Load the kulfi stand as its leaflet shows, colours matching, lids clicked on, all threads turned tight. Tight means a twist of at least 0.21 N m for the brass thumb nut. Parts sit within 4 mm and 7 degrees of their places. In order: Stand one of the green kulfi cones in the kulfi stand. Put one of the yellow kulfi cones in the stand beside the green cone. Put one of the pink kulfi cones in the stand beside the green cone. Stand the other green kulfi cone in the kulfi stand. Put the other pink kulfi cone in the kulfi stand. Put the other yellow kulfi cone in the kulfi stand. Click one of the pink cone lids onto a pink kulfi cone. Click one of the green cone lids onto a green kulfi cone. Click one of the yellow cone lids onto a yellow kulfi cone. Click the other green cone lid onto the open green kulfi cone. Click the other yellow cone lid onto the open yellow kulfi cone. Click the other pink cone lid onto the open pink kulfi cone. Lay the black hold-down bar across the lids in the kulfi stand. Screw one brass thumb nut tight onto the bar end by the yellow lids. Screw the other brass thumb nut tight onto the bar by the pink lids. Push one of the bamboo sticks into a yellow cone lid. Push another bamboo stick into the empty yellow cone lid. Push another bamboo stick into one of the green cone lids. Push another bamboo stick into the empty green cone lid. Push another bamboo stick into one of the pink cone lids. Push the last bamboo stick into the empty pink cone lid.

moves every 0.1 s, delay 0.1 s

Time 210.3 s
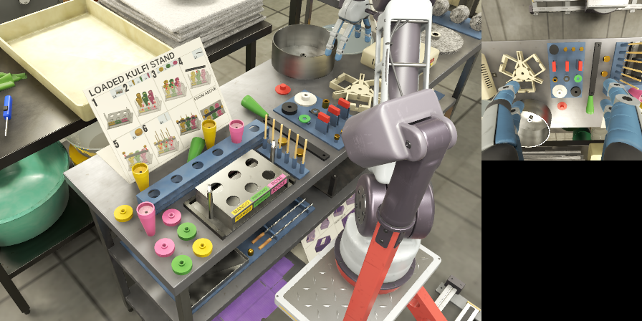C545 R581677547501600500429501430126t518426647i518574647m482574647r482426647e578592456

hold
R496503501500504500500t500504500i500496500m500496500r500504500
R491507502500511500500t500507500i500493500m500493500r500507500
R483513504501521501500t500510500i500490500m500490500r500510500
R476518506501530501500t500510500i500490500m500490500r500510500
R469522508501536501500t500509500i500490500m500490500r500510500
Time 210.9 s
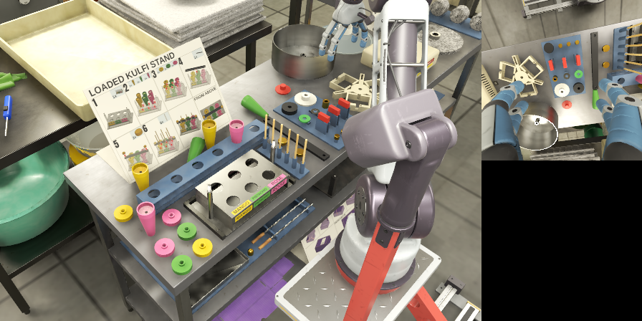C545 R575682548500600501412501452110t518437647i518563647m482563647r482437647e576593457

R466524509501539500500t500507500i500490500m500490500r500510500
R466524508502541500500t500505500i500489500m500489500r500511500
R466525509502542500500t500505500i500489500m500489500r500511500
R466524508502542500500t500506500i500489500m500489500r500511500
R465525509502541500500t500507500i500489500m500489500r500511500
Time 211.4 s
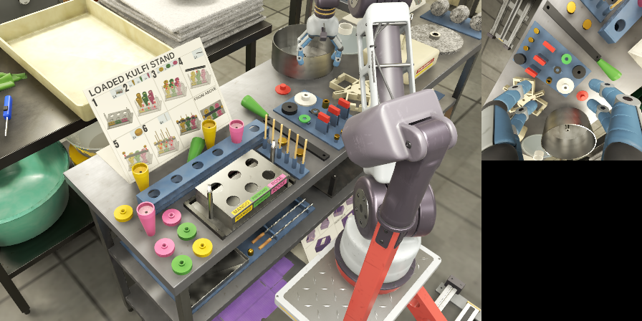C545 R559693552502600503401501516087t518446647i518549647m482549647r482451647e569598462

R466524508502541500500t500508500i500489500m500489500r500511500
R466525508502541499500t500508500i500496500m500496500r500504500
R466525509502542499500t500509500i500495500m500495500r500505500
R465525509501542499500t500509500i500496500m500496500r500504500
R466525509501541499500t500500499i500498500m500498500r500502500
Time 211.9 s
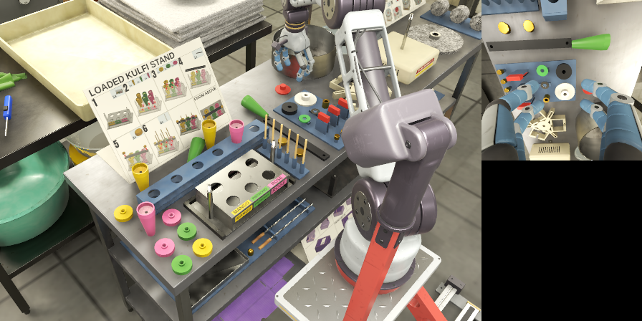C545 R539707557506600504444501583061t518460647i518537647m482537647r482463647e556609470

R466525509501541498500t500509499i500483497m500483497r500517497
R466525509501541498500t500502500i500499500m500499500r500501500
R465525509500542498500t500504500i500497499m500497499r500503499
R466525509500542498500i500507501m500507501r500493501
R466525509500541498500
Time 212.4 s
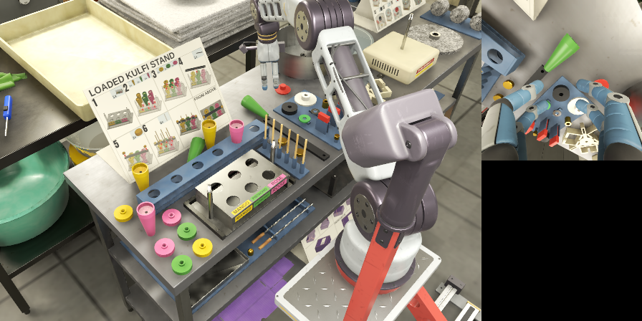C545 R521720561511599498515500599051t518465646i518532646m482532646r482468646e544628479

R468525508500539499500
R471525508499537499500
R480522505499531499500
R489519503499522499500
R497510501500512500500
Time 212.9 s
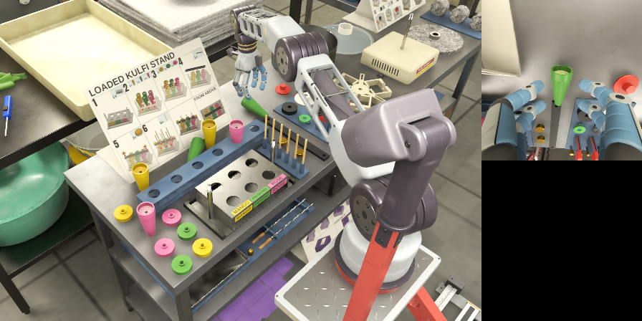C545 R509732564510599490568500573054t518465646i518535647m482535647r482465647e538652484

R500506501500505500500
hold
hold
R500501500
R499507500
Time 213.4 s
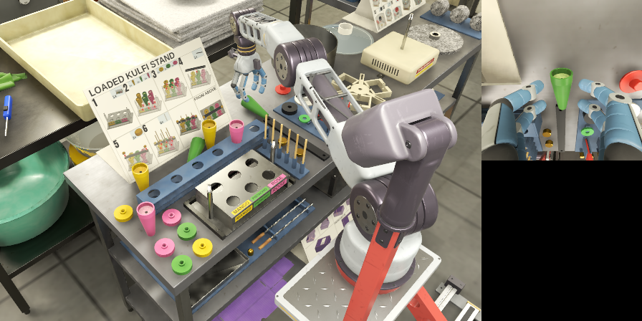C545 R509733564510599490571500570054t518465646i518535647m482535647r482465647e538654485

R498514501
R499519501
R500521500t500501500i500498500m500498500r500502500
R500518500t500505500i500495500m500495500r500505500
R500516500
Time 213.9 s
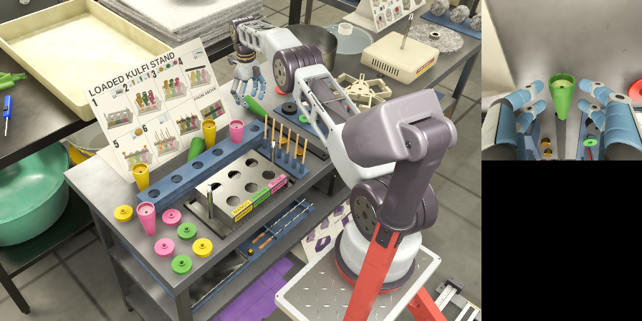C545 R508742564510599490571500570051t518466646i518533647m482533647r482467647e537660486

R500508500t500505500i500495500m500495500r500505500
Rt500505500i500495500m500495500r500505500
R500500500t500505500i500494500m500494500r500506500
Rt500502500i500498500m500494500r500505500
Rt500499500i500500499m500495500r500505500
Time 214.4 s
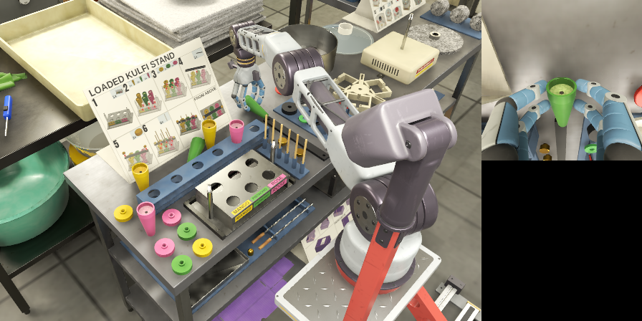C545 R508744564510599490571500570041t518472647i518528647m482526647r482474647e537661486

Rt500501500i500498500m500499500r500501500
Rt500508498i500488497m500490497r500510497
Rt500515496i500479494m500481493r500519493
R500498500t500520494i500473490m500474490r500526490
R500496500t500519494
R500493500m500476491
R500491500
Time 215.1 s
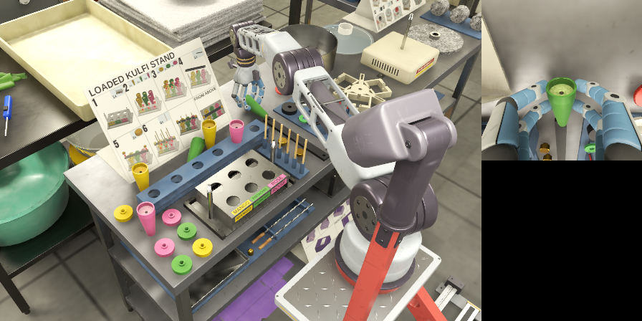C545 R508743564510599490571500570037t518473646i518526646m482523646r482476646e537660486

R500487500
R500487500
R500491500
hold
hold
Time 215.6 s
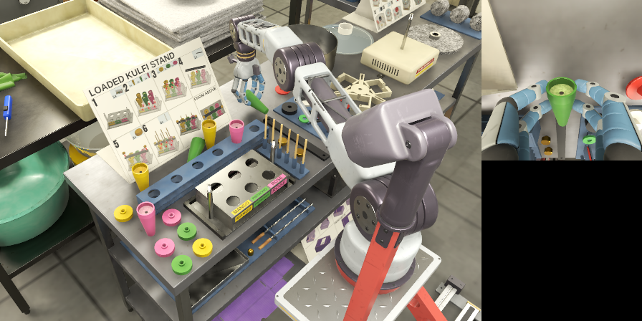C545 R508738564510599490571500570037t518473646i518526646m482523646r482476646e537657485

hold
R500490500501499502500
R501479499502497505500
R502463497503495509500
R501455494503493512500
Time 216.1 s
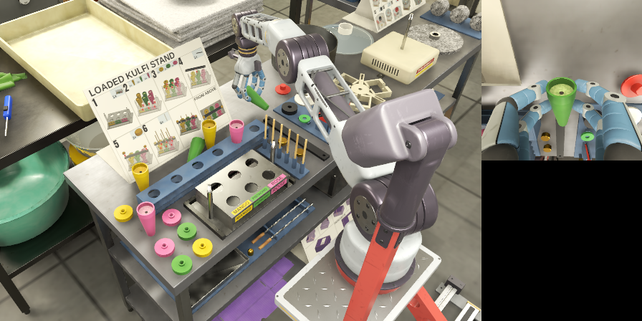C545 R508731564503600492568503573037t519473646i518526646m482523646r482476646e540645483

R501447489504491515500
R502447484505491516500
R502448476505491516500
R502453469505491515500
R502460462505491515500
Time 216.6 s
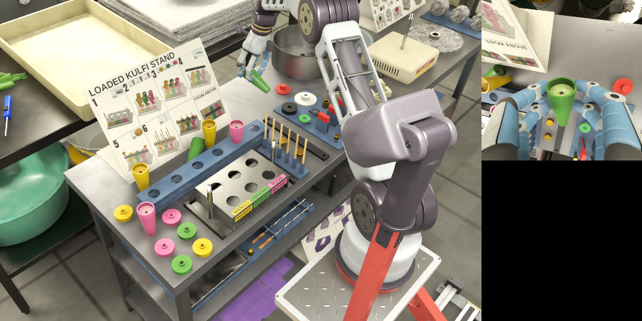C545 R508705554477597499553513584037t518473646i518526646m482523646r482476646e550611470

R502467456504491516500
R502475450504491516500
R502483447504491516500
R502490445504491515500
R502496445504491515500
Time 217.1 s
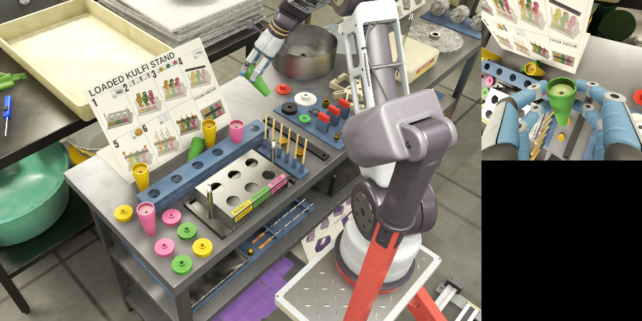C545 R509693528451587501534518592037t518473646i518526646m482523646r482476646e560589450

R502501444505491516500
R502504444505490516500
R502506444504490516500
R501506444504490515500
R502506445505491515500
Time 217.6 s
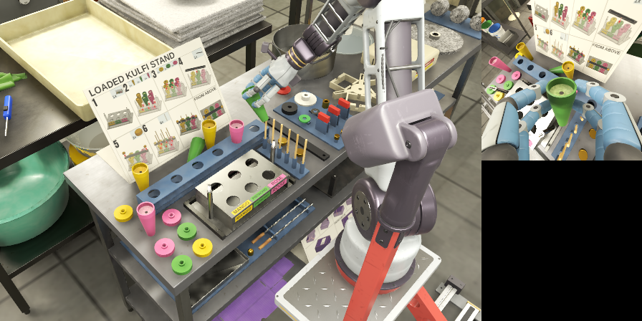C545 R510694498428570497513517598037t518473646i518526646m482523646r482476646e567580438

R502506445505491516500
R501506445504490516500
R501507444504490515500
R501509445505490515500
R501514448505490515500
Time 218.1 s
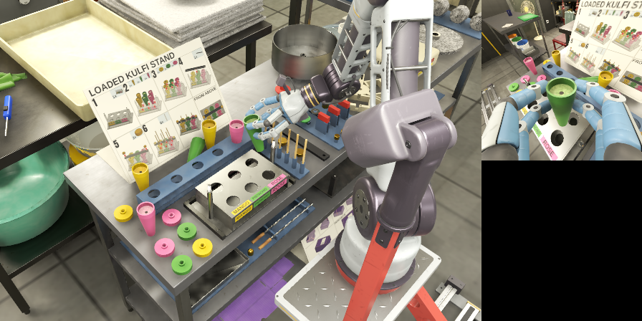C545 R510697469413548489493510599037t518473646i518526646m482523646r482476646e570580439

R501523458505491515500
R501532470504492513500
R501531484503494510500
R500523493502495506500
R500512498501497503500
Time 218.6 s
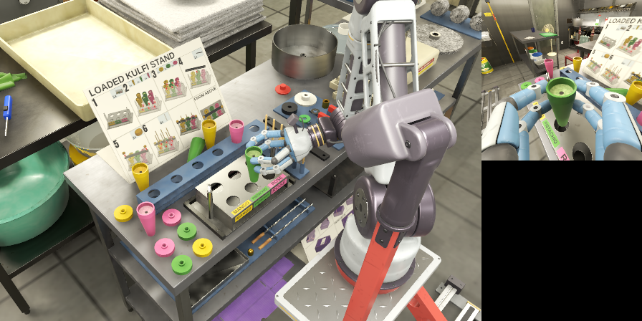C545 R511708455407530481481501598037t518473646i518526646m482523646r482476646e570594458

hold
hold
hold
R499505499
R497511498
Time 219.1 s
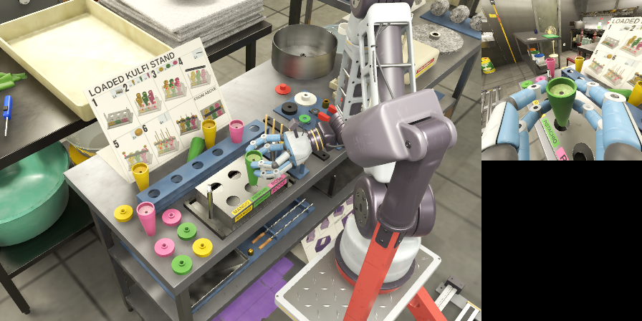C545 R510711454406529480479500598037t518473646i518526646m482523646r482476646e570599463

R497517498
R499521499
R500523500
R500523500
R500521500
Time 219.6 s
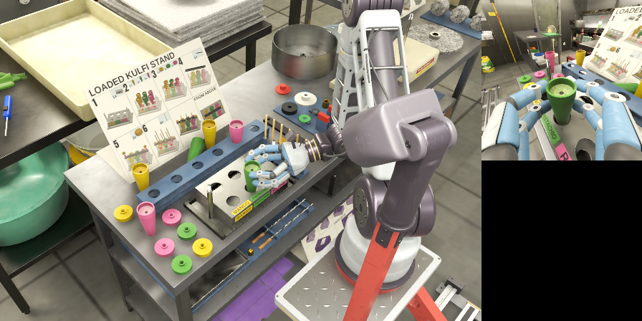C545 R510721454406529479479500598037t518473646i518526646m482523646r482476646e569610472

R500518500t500514495i500481494m500482494r500519493
R500513500t500505499i500493499m500494499r500507499
R500508500t500499500i500500501m500501500r500499500
R500504500i500501500
Rt500499500
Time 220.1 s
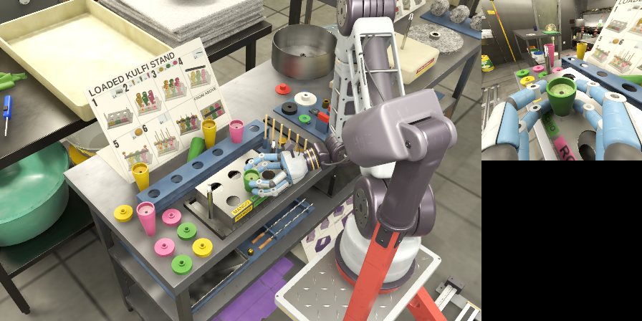C545 R510728454406529479479500598041t519471647i518528647m482525647r482474647e568616477

Ri500500499m500500499r500499500
Rt500497500i500502500m500502500r500497500
Rt500493500i500506500m500509500r500491500
Ri500506500
Rt500497500i500504500r500495500
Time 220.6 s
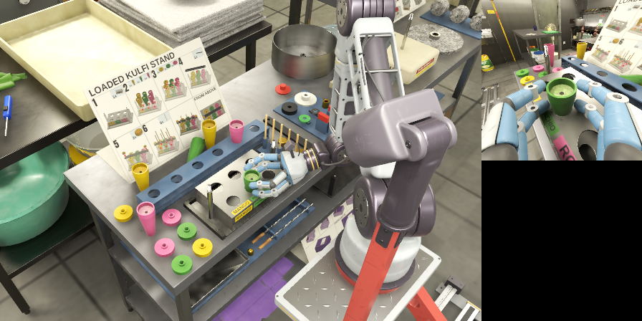C545 R510727454406529480479500598051t519465647i518533647m482532646r482468647e568616477

R501500500t500501500i500501500
R502499500m500501500
R505496501t500501500
R509493502
R514490503
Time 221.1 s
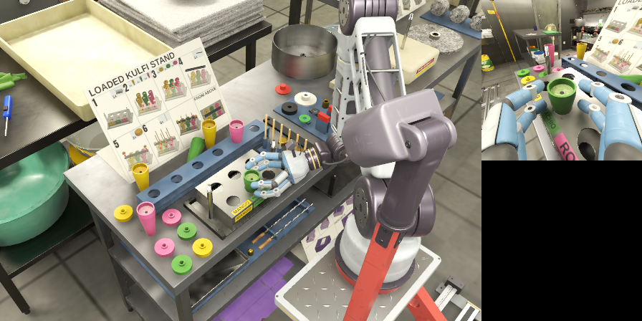C545 R512726454406529480479500598052t519466647i518534647m482534646r482466647e571614476

R516489503
R515489503
R512491502
R508494501
hold
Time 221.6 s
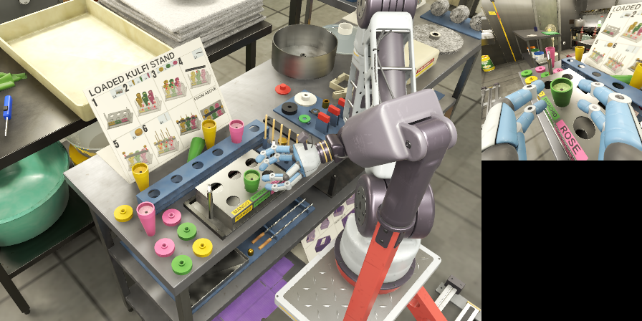C545 R518721456406529480479500598052t519466647i518534647m482534646r482466647e578609472

hold
R500500501
hold
R500495501502498499500t500503500i500497500m500497500r500503500
R499487501506493498500t500504499i500494499m500495499r500506499
R498478503510487497500t500501500i500499500m500499500r500501500
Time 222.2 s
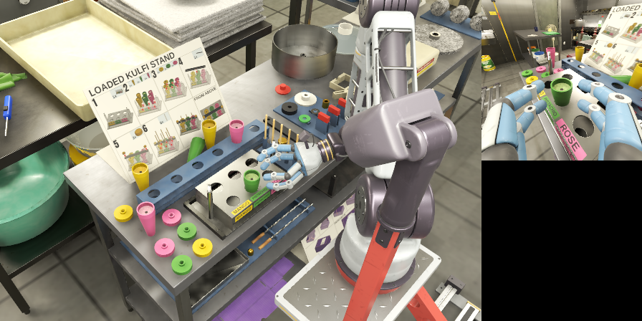C545 R519720456407530478477498597049t519467647i518533647m482533646r482467647e577605469

R495473506513483496500t500502500i500498500m500498500r500502500
R492472510514482496500t500500501i500501501m500500501r500499501
R489475514515482496500
R486479518515481495500
R483485521515481495500
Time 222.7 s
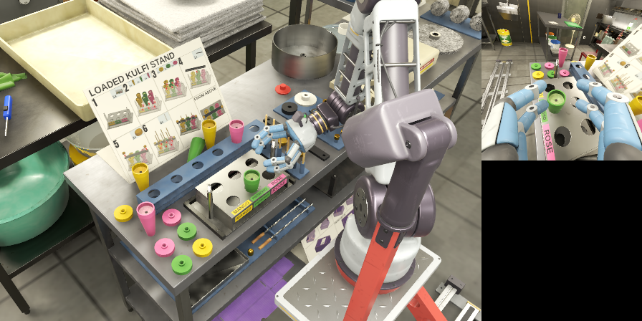C545 R515707460419544461448479583046t519469647i518531647m482531647r482469647e569590453

R481491524515482495500
R481496525515482496500
R481499524515482496500
R481502524515482496500
R480502523515482495500
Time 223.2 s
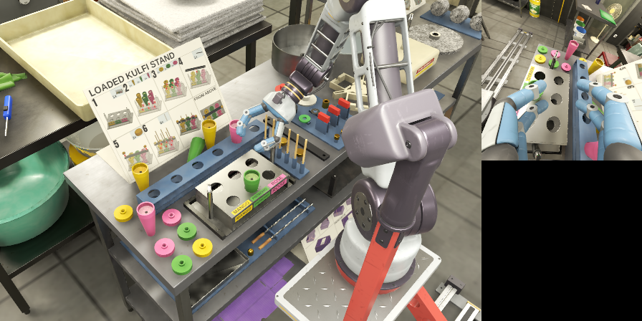C545 R506705472439562451422465553046t519469647i518531647m482531647r482469647e558590451

R480503524515482495500
R481503524515482495500
R481503524515482495500
R481502523515481495500
R481503523515481496500
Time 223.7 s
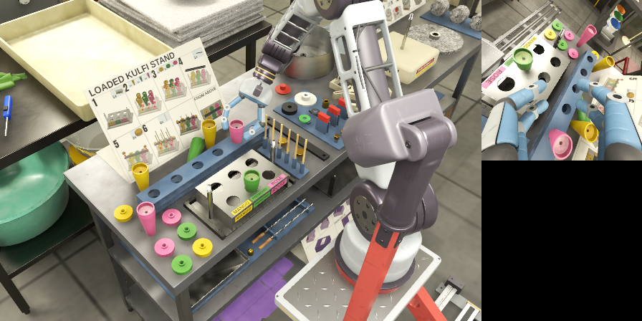C545 R497707485461579453408463514046t519469647i518531647m482531647r482469647e548593452

R481503523515482496500
R481503523515482495500
R480503522515482495500
R481503522516482496500
R481504522516482496500
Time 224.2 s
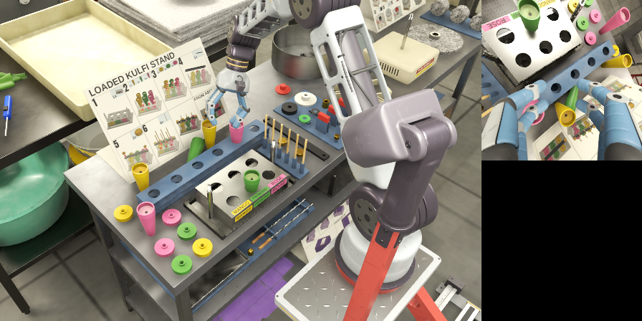C545 R487708497482592467408472473046t519469647i518531647m482531647r482469647e537598452

R481504523515482495500
R482507521515482495500
R485513518516482495500
R488517514515483496500
R492519508512485496500
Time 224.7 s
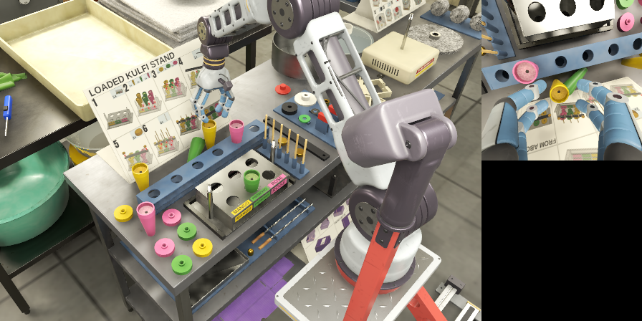C545 R478713509497599490421491439046t519469647i518531647m482531647r482469647e528602451

R497516503509490497500
R499508500505495499500
hold
hold
hold
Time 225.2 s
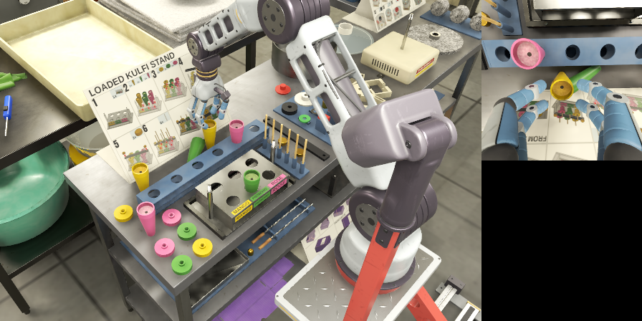C545 R477718510500600500429500429046t519469647i518531647m482531647r482469647e526603450

R500508500
R499515501
R499518501
R499515500t500503500i500497500m500498500r500503500
R500511500t500506500i500494500m500495500r500506500
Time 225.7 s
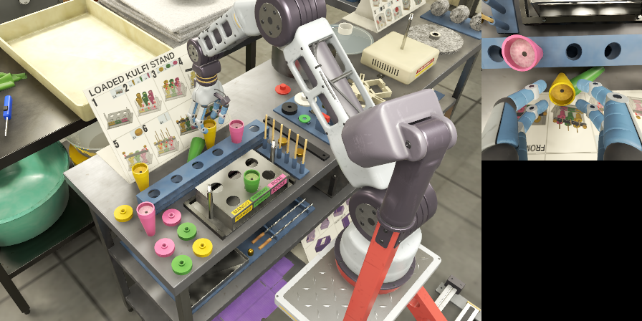C545 R477724510500600500429500429045t519469647i518531647m482531647r482469647e525606452

R500507500t500506500m500495500
Rt500506500i500494500m500495500r500506500
Rt500506500i500494500m500495500r500506500
Rt500506500i500494500m500495500r500506500
Rt500506500i500494500m500495500r500506500
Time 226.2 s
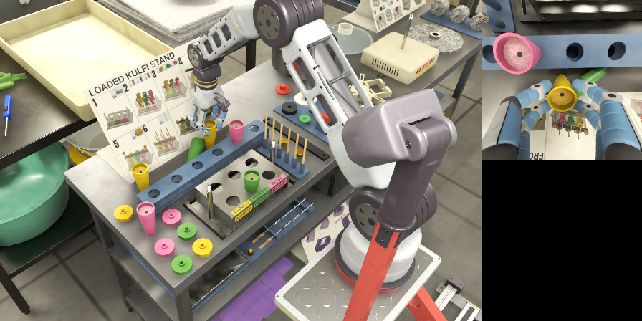C545 R477726510500600500429500429028t519479647i518523647m482524647r482478647e524607452

Rt500503499i500495499m500496499r500504499
Rt500507497i500489496m500490497r500510496
R500499500t500511495i500483493m500483494r500516493
R500491500t500513495i500482493m500482494r500518493
R500480500r500517494
R499469500t499511496
R500464499
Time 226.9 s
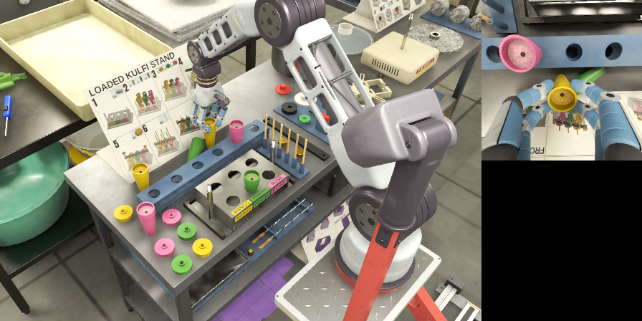C545 R477721510500600500429500429023t519481646i518521647m482522646r482480646e526603450

R502471491
R505482481
R509490466
R513492454
R515492447
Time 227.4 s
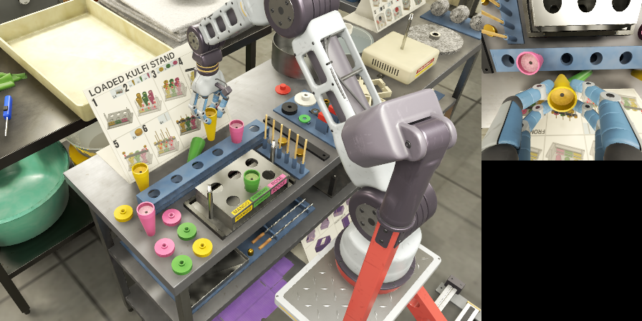C545 R480710500500600500429500429023t519481646i518521647m482522646r482480646e531592440

R515493446
R515493445
R515493444
R515492444
R515492445
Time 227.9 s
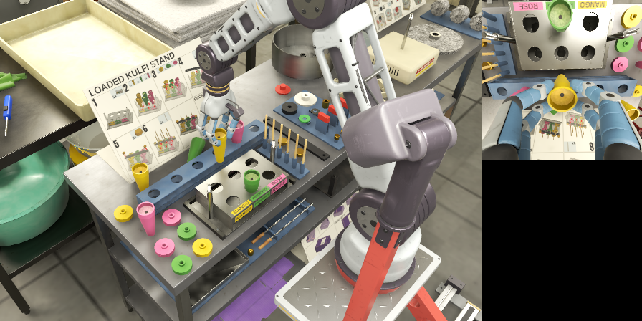C545 R488706472500600501429500429023t519481646i518521647m482522646r482480646e540579422

R515492445
R514493447
R512495455
R509498466
R506505480
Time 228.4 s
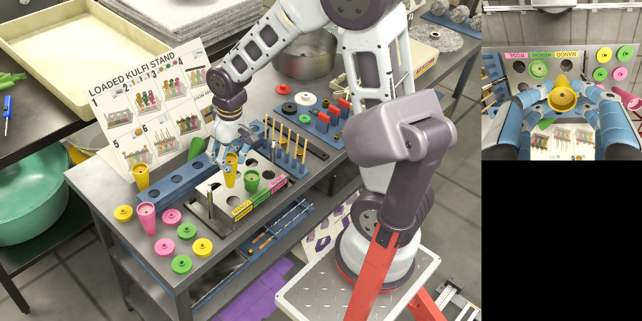C545 R496703446500600501429500429023t519481646i518521647m482522646r482480646e549572407

R503510491
R500509498
hold
hold
hold
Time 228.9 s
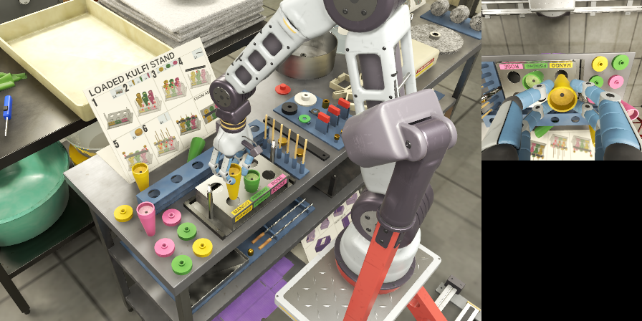C545 R497706442500600500429500429023t519481646i518521647m482522646r482480646e548572407

R501506501
R501513502
R501521501
R501525500
R501527500
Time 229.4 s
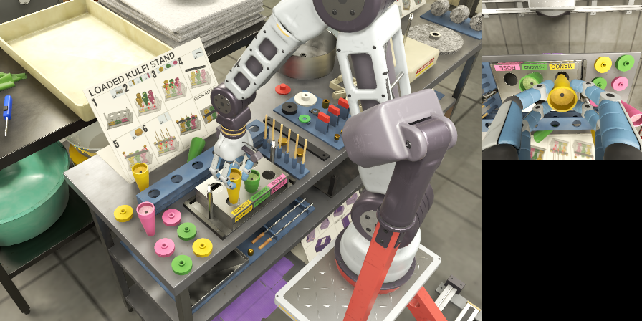C545 R497714442500600500429500429023t519481646i518521647m482522646r482480646e542575411

R500525501
R500520500
R500516500t500508498i500487496m500487496r500512496
R501510500t500503499i500496499m500495499r500504499
R500505500t500499500i500501500m500501500r500499500
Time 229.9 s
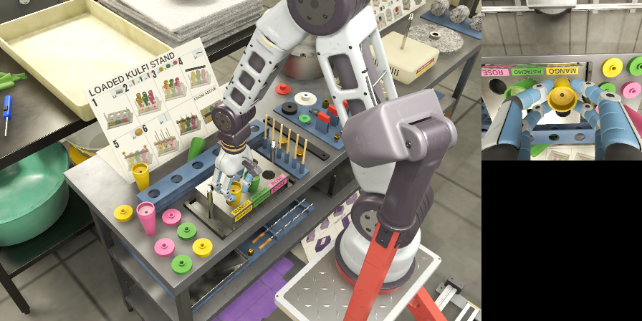C545 R497724442500600500429500429024t519481647i518521647m482522646r482479647e535579416

hold
Rt500499500m500501500
Ri500501500r500499500
Rt500497500i500502500m500503500r500497500
Rt499492500i500507500m500507500r500493500
Rt499491500i500508500m500508500r500493500
Rt500494500i500505500m500505500r500495500
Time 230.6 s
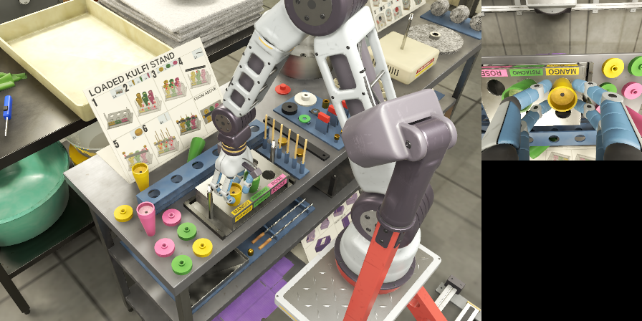C545 R497724442500600500429500429036t519474647i518527647m482528647r482474647e535579416

R500497500t500498500m500501500r500498500
R500490500m500498500
R500480502
R500472507
R501472516t500499500i500501500m500501500r500499500
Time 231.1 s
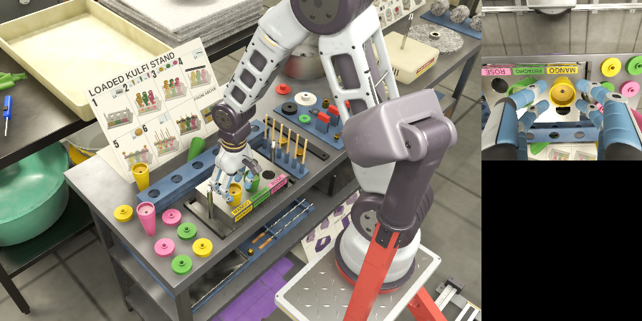C545 R497718443500600500429500429044t518470647i518530647m482530647r482470647e540576413

R501482530
R501492543
R501498550
R501499553
R501500554
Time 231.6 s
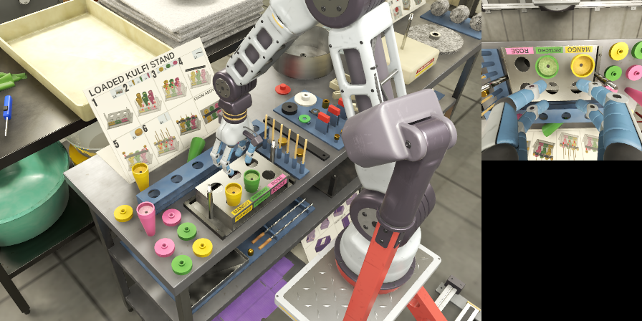C545 R497712462500600499429499429045t518469647i518531647m482531647r482470647e542578422

R502500554
R502501553
R502501553
R502500554
R502500551
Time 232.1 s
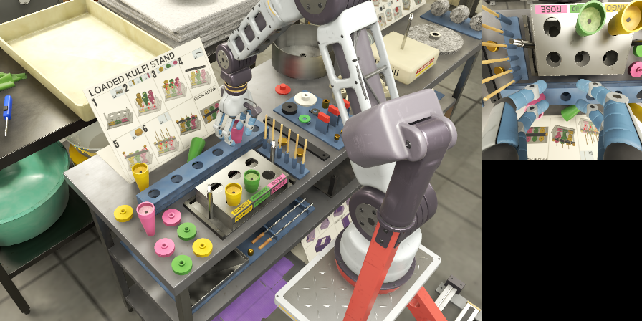C545 R498712490500600499429499429045t518469647i518531647m482531647r482470647e540586437

R501502544
R501505534
R501510521
R500511509
R500507502
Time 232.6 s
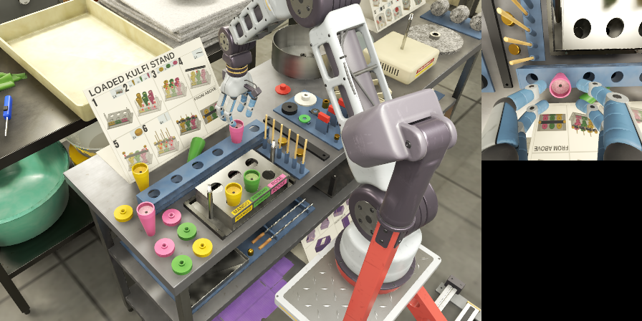C545 R498714508500600499429500429045t518469647i518531647m482531647r482470647e538594447

hold
hold
R500507500
R500515500
R500519500
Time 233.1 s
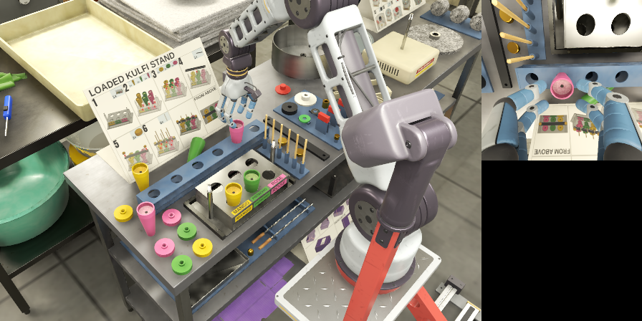C545 R498717508500600500429500429045t518469647i518531647m482531647r482470647e537595448

R500517500t500502500i500497500m500498500r500502500
R500512500t500506500i500494500m500495500r500506500
R500507500m500495500
Rt500506500i500494500m500495500r500506500
Rt500506500i500494500m500495500r500506500
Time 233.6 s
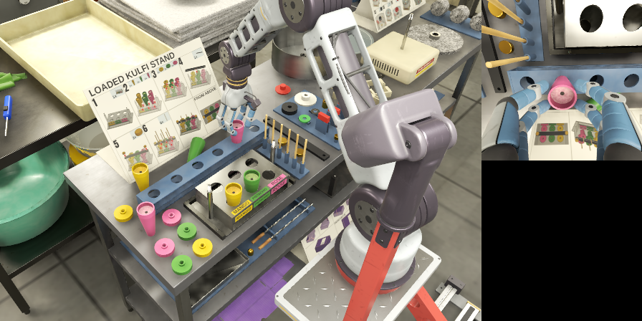C545 R498724508500600500429500429035t518475647i518526647m482527647r482475647e536598451

Rt500506500i500494500m500495500r500506500
Rt500506500i500494500m500495500r500506500
Rt500502499i500497499m500498499r500502499
Rt500506497i500490496m500492497r500508497
R500499500t500510496i500484494m500485495r500514495
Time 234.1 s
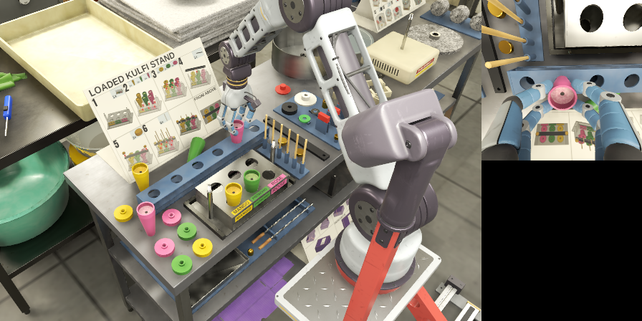C545 R498724508500600500429500429027t518479647i518522647m482523647r482479647e536597451

R500491500t500513495i500481493m500482494r500518493
R500480500t500512496m500484495
R500468500t500510497i500485495m500487496r500515495
R500463498t500509497i500486496m500489497r500512496
R504470492t500510497i500485495m500487496r500514495
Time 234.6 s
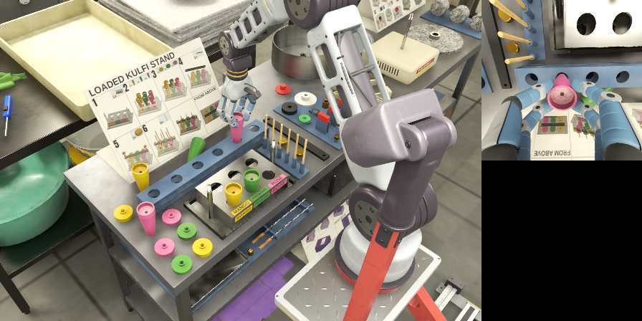C545 R498712508500600500429500429025t519480646i518521647m482522646r482480646e539592446

R509482483t499511496i500483494m500485495r500516494
R517489470i500482493m500484494r500517494
R523491459
R526492452
R527492450i500482494m500484495
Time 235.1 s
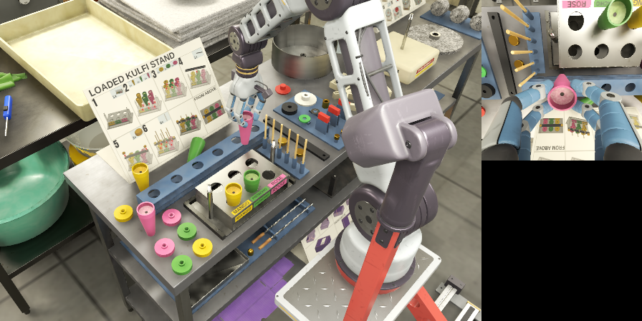C545 R507706492500600500429500429025t519480646i518521646m482522646r482480646e547581432

R528492450
R527492452
R523494459
R517497468
R510505482
